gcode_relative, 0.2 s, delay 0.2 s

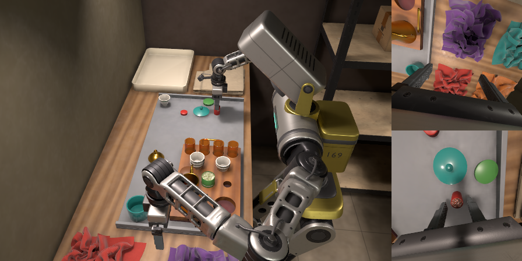R 313 -493 69, 0 0 -100, 0 -100 0, 46. L 420 340 252, 0 0 -100, 0 100 0, 110. Base. Camera 274 881 1063, 8 -76 -65, -99 -10 0

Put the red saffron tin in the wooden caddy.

T1 G91 G1 X-0.3 Y0.0 Z-4.1
